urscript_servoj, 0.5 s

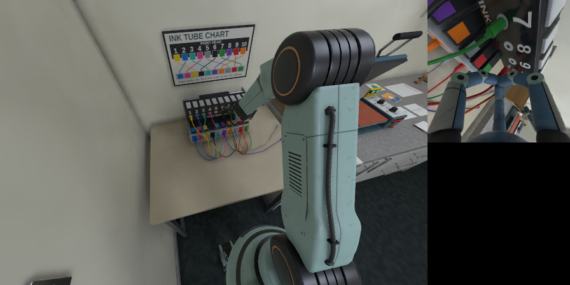R joints 5 29 110 61 -19 -13, 622 -126 1016, 65 -34 -68, 29 -72 63, 1, tips 0 -9 133, 5 3 130, -8 6 133. Torso joints 310. Base. Head -14 52. Camera 43 191 1556, 60 -15 -78, -25 -97 0
servoj([0.0852, 0.5076, 1.9269, 1.0660, -0.3273, -0.2313])
rq_move(254)
set_thumb([0.000, -0.009, 0.133])
set_index([0.005, 0.003, 0.130])
set_middle([-0.008, 0.006, 0.133])
set_torso([0.310])
set_base([0.000, 0.000, 0.0000])
set_head([-0.2509, 0.8992])

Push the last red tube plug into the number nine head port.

servoj([0.0847, 0.5275, 1.8898, 1.0871, -0.3200, -0.2585])
rq_move(255)
set_thumb([0.000, -0.001, 0.127])
set_index([-0.002, -0.001, 0.125])
set_middle([0.003, -0.002, 0.124])
